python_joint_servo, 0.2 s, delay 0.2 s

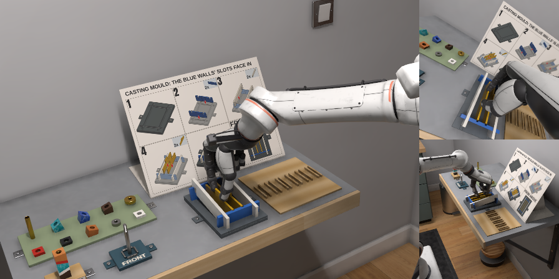R joints -31 -8 112 -35 50 33, 538 235 67, 1 12 -99, 100 -3 0, 12, tips 21 43 176, 22 92 178, 9 62 94, -14 58 84, -30 53 80. Torso joints 311. Camera -462 752 803, 79 -40 -47, -48 -87 -8
arm.servo_j([-0.536, -0.140, 1.949, -0.608, 0.879, 0.572])
arm.gripper.move(0.012)
arm.move_thumb(0.021, 0.043, 0.176)
arm.move_index(0.022, 0.092, 0.178)
arm.move_middle(0.009, 0.062, 0.094)
arm.move_ring(-0.014, 0.058, 0.084)
arm.move_little(-0.030, 0.053, 0.080)
torso.move(0.311)

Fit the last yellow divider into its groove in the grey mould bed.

arm.servo_j([-0.537, -0.139, 1.950, -0.608, 0.879, 0.573])
arm.gripper.move(0.018)
arm.move_thumb(0.021, 0.039, 0.176)
arm.move_index(0.022, 0.096, 0.178)
arm.move_middle(0.009, 0.062, 0.095)
arm.move_little(-0.030, 0.054, 0.080)
